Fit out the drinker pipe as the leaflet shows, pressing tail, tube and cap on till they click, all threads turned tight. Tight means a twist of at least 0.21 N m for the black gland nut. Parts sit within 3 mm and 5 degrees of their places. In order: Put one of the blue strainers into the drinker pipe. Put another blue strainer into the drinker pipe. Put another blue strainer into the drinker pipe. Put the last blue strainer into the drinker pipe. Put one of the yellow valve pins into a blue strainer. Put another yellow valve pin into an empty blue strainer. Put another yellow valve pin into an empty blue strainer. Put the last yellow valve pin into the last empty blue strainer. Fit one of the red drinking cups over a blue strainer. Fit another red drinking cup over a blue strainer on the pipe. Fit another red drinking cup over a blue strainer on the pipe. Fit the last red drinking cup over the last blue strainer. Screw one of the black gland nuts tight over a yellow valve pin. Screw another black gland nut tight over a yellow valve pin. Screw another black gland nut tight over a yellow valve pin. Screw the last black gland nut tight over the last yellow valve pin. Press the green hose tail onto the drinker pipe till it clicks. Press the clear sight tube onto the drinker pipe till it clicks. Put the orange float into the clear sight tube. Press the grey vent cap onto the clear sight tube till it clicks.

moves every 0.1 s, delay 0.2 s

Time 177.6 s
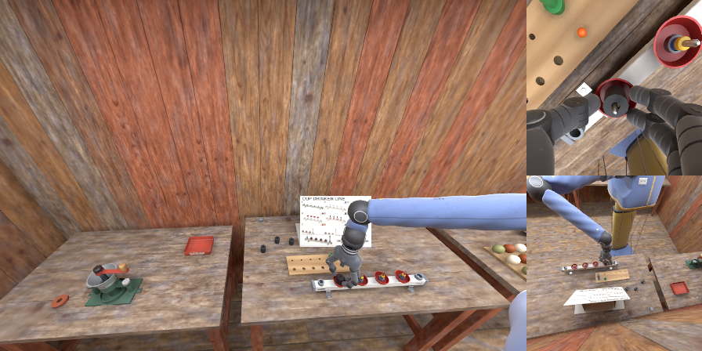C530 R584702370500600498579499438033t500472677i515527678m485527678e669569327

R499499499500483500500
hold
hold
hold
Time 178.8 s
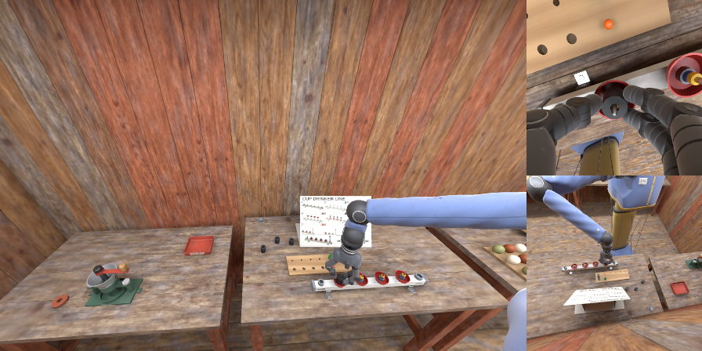C530 R585702371501600498594498465024t500474677i515519678m485521679e669568328

R500499499501548500500t500516494i500490495m500485495
R499498499500549500500t500525489i500483492m500477491
R499498499500549500500t500527488i500481491m500475490
R499498499501549500500i500481492e503502494
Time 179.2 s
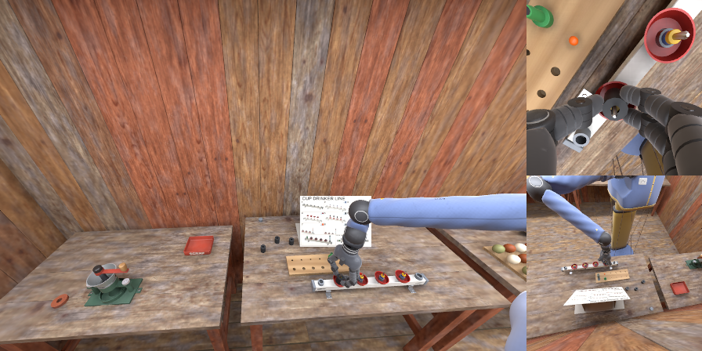C530 R585702371499600498547498412018t500478675i515515677m485521678e670569326

R499497500501549500500
R499497500500549500500m500475490
R499497500500549500500e502500496
R499497500501549499500
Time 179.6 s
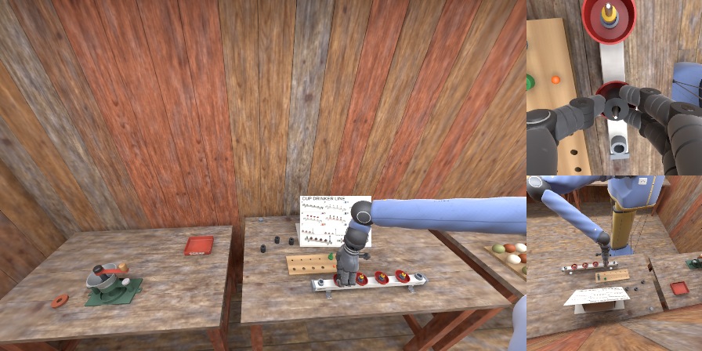C530 R585702371498600499476498403017t500479675i515515677m485521678e671570324

R499497501501549499500
R499497501501549500500
R499497501501549500500
R500497501501547499500e501501498
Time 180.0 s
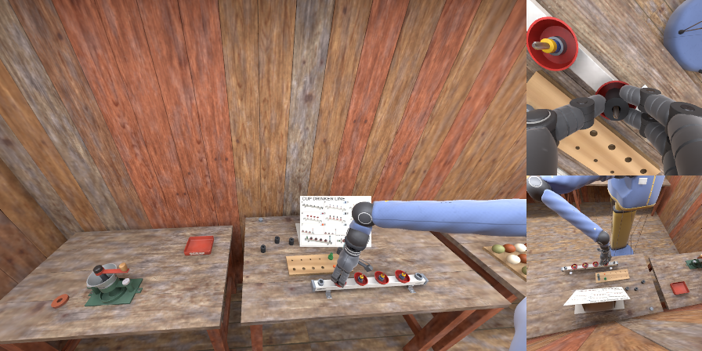C530 R585703370498600500418498443017t500479675i515516677m485521678e672571322

R500497502501547499500
R500497502501547499500
R500497502501547499500e501498500
R501497502501543499500
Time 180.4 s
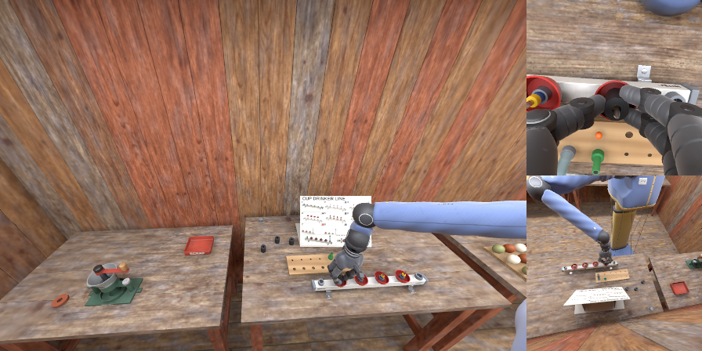C530 R585703370499600502400498509017t500479675i515516677m485521678e673572322

R501497503501536499500
R502497503501522499500
R502497503
R502497503500503499500
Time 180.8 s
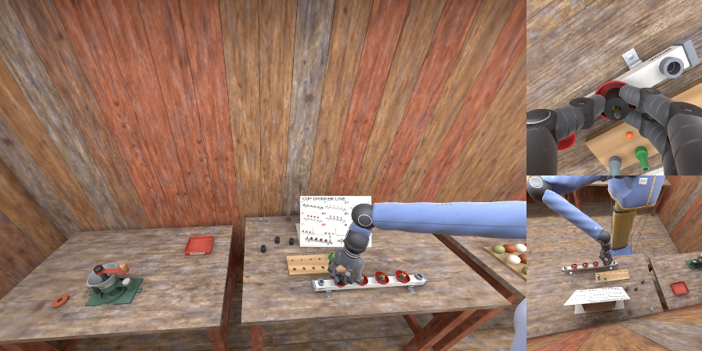C530 R585703370500600502416498554017t500479675i515515677m485521678e673572323

hold
hold
Rt500519492i500486494m500481493
R503496503t500507498i500495498m500493498
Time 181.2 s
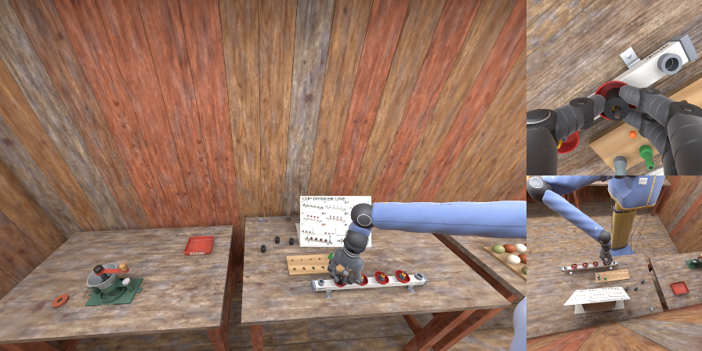C530 R585703370500600502417499556017t500479675i515515677m485521678e672572323

Rt500499500i500501500m500501500
R503495503t500498500i500502500m500502500
R503490503t500497500i500503500m500502500
R502485503501500500500t500496499i500503499m500503499
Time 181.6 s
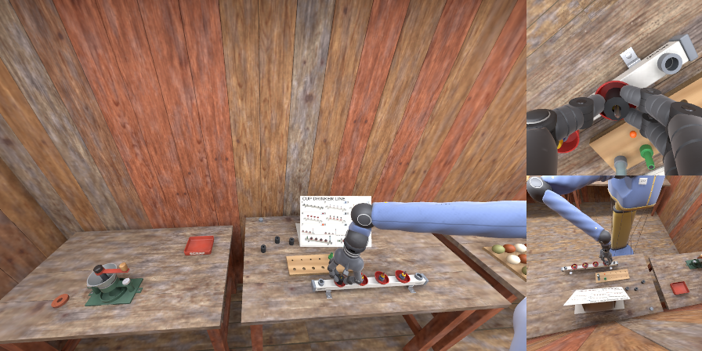C530 R585702370500600502418499557020t500477676i515517678m485524679e672572323

R500481500501497500500t500488500i500513499m500510499
R498478500500494499500t500491501i500514499
R491478507500487499500t500493501i500511500
R481480516500479499500
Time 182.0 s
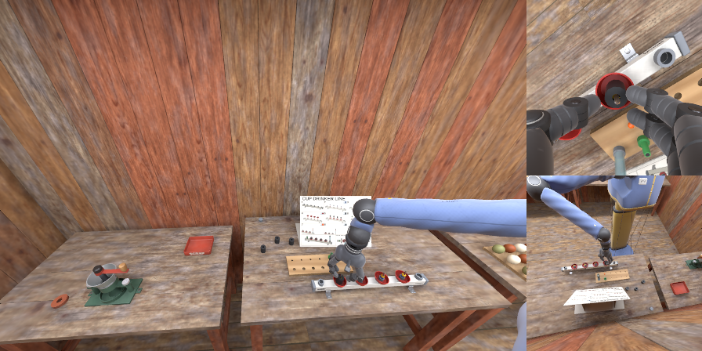C530 R585696370500600503416498555036t500469676i515527677m485529678e673570321

R471489526499471499500e478495534
R464498535499465499500e469496544
R459505541499461499500
R458510541500460499500
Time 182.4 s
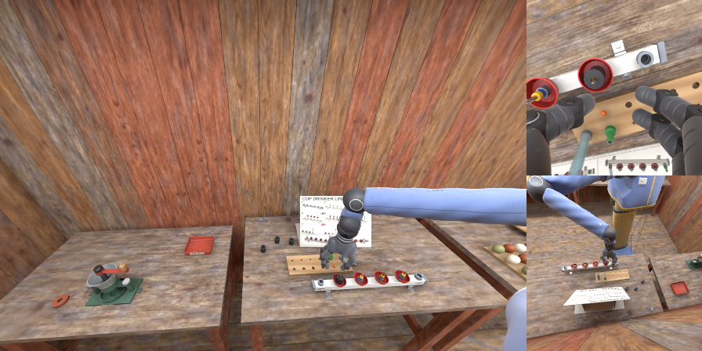C530 R576691379500600502403499523046t500465676i515534677m485534678e668569329

R457512541500459500500
R457512540500458500500e456503542
R457512540501458500500e454500540
R457512541501459500500
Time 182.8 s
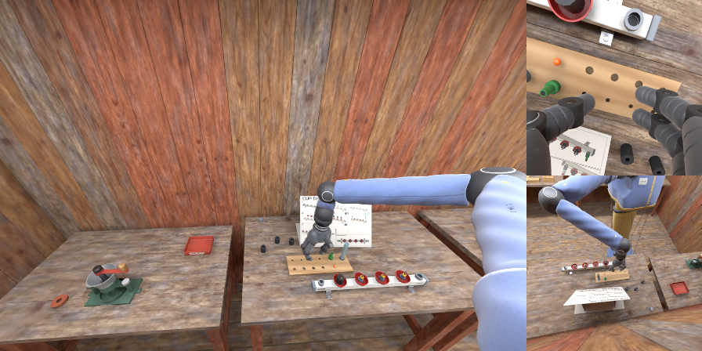C530 R556696398500600500410500456046t500465676i515534677m485534678e645569354

R457513541500459500500
R457513541500458500500
R458512541501458500500e446502531
R459512540501460500500e445500528
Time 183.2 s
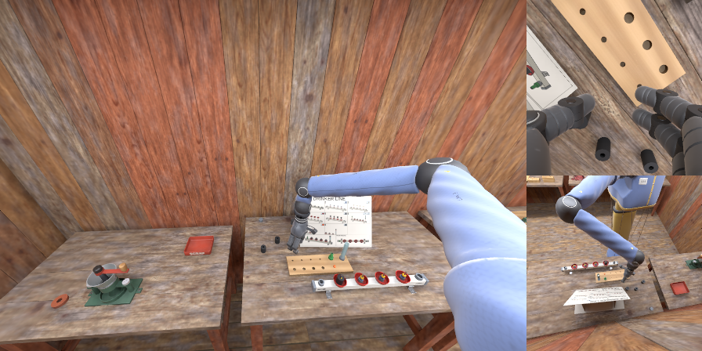C530 R540702414500600500445500416046t500465676i515534677m485534678e629570366

R462510536501463500500
R469509529501469500500
R477505522501477501500
R486503514501485500500
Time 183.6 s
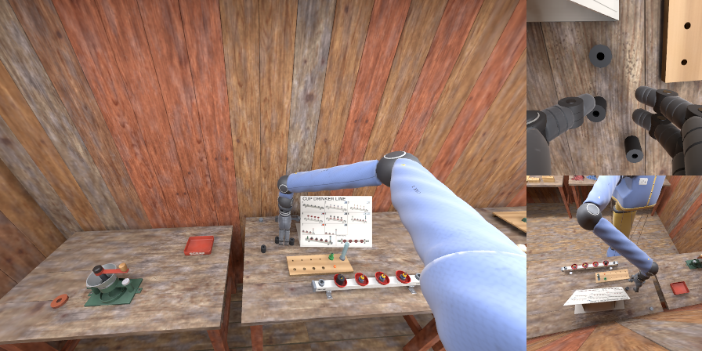C530 R523707430501600499499499400046t500465676i515534677m485534678e606570377

R494501506501493500500
hold
hold
R499498498
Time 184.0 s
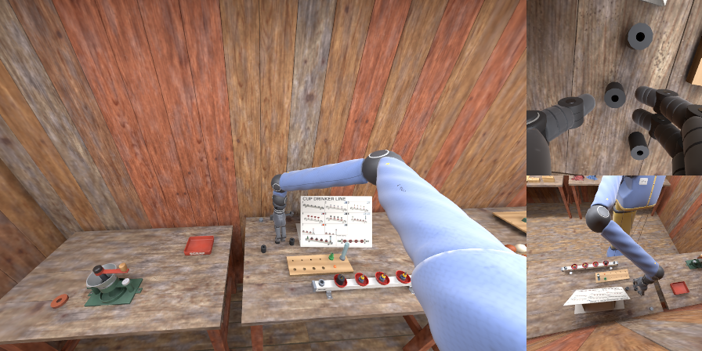C530 R518709436501600500518500402046t500465676i515534677m485534678e596571380

hold
hold
R498506499t500505500i500496500m500496500
R497514500
R498517500m500496500
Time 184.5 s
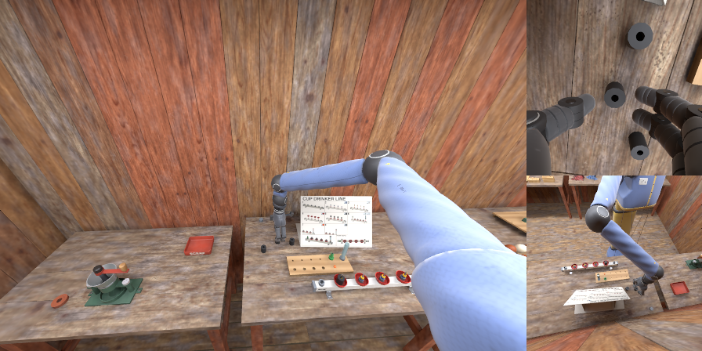C530 R518709436500600500518500402046t500465676i515534677m485534678e595571381

R499514500t500505500i500496500m500496500
R499507498m500496500
Rt500504500i500496500m500496500
R500498499t500504500i500497500m500496500
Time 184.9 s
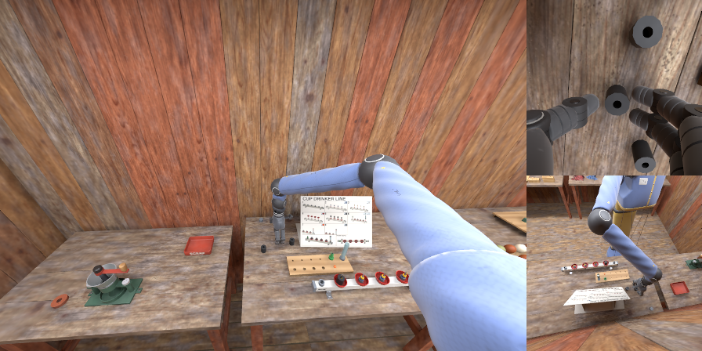C530 R517716436500600500518500402036t500471676i515530677m485529678e593575381

Rt500504500i500497500m500496500
Rt500504500i500497500m500496500
Rt500504500i500497500m500496500
Rt500504500i500497501m500496500
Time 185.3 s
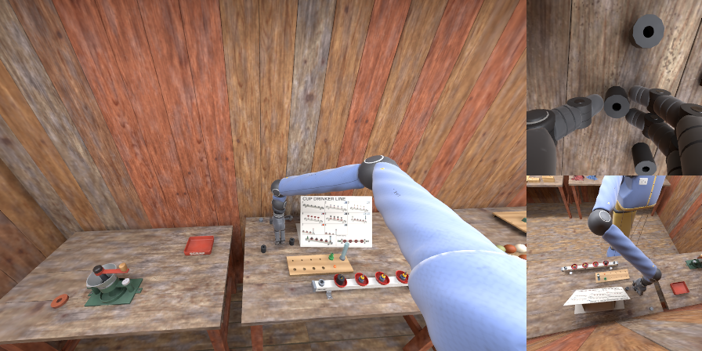C530 R517717436500600500518500402027t500476676i515526677m485525678e593576381

Rt500499500i500497501m500501500
Ri500496500
Rt500503499i500499499m500497499
Rt500508498i500499499m500495499
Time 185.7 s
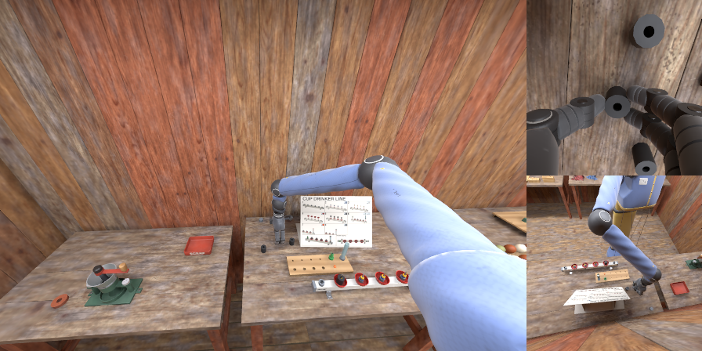C530 R517717436500600500518500402023t500477677i515523678m485523678e593575381

Rt500506499i500501500m500497500
R499497498500499500500i500498499m500497499
R500492497500498500500m500496499
R503487494500496500500
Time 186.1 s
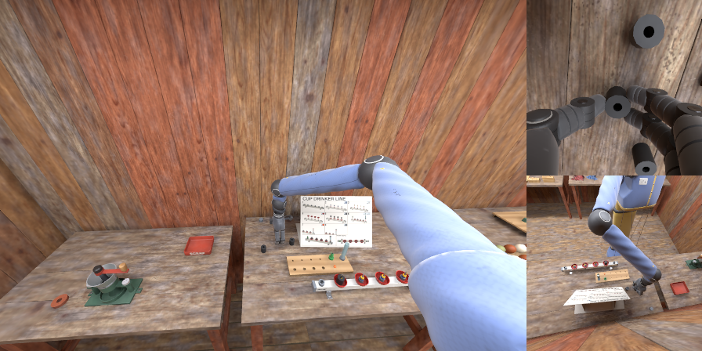C530 R517717436500600500518500402021t500479676i515523678m485523678e593576381

R510483484500490500500e515486496
R519483473500484500500e524482493
R530482463500478500500
R537483458500474500500t500505498i500497499m500495498
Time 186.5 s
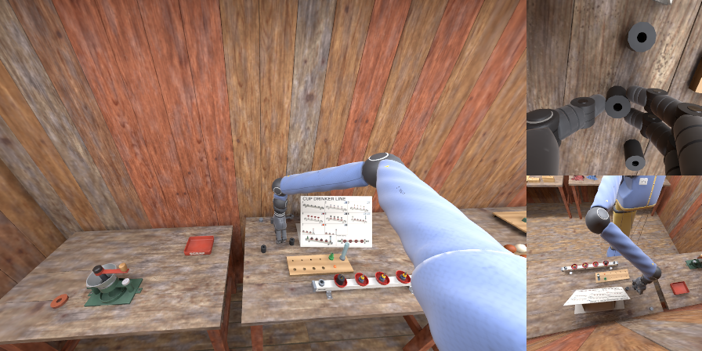C530 R519712433500600500526500403022t500479677i515523678m485523678e597571380

R543485456499472500500
R546484460499471500500t500506498
R549484462499471500500m500495499e548481472
R550483463499471500500
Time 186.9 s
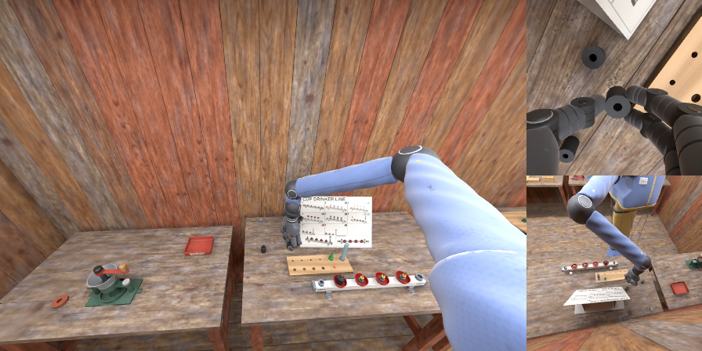C530 R537706415500600501563501422021t500479677i515523678m485523678e622562370

R550483464499471499500
R551484465499471499500
R551484466499472500500
R551484466498472500500
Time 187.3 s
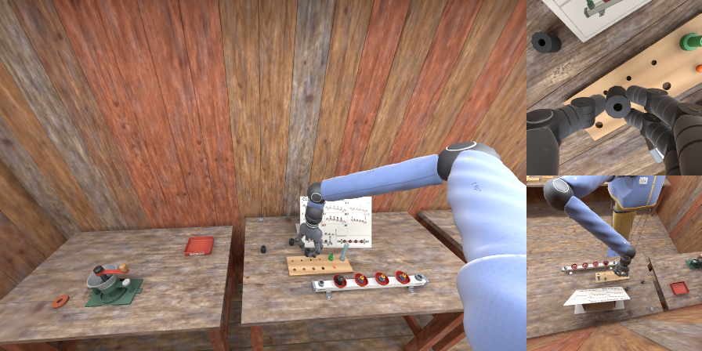C530 R559700401500600501590500456021t500480677i515523678m485523678e643555355

R552484466499471499500e544496452
R550484467499471499500e544497448
R551484466499471499500e543505443
R550483467499472500500
